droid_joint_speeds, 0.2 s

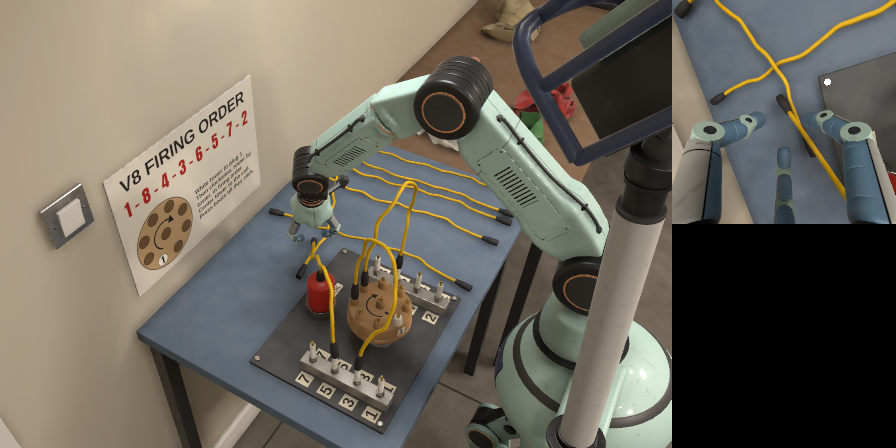R joints -4 37 96 -32 35 -103, 567 -33 911, 19 -28 -94, -64 69 -34, 48, tips 0 -32 147, 27 16 146, -28 16 146. Torso joints 292. Base. Camera -7 830 1904, 37 -63 -69, -86 -52 1

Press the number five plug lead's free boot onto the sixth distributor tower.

[0.03, 0.16, -0.07, -0.07, -0.05, 0.04, 0.66, 0.000, 0.000, 0.000, 0.000, 0.000, 0.000, 0.000, 0.000, 0.000, 0.000, 0.000, 0.000, 0.00]
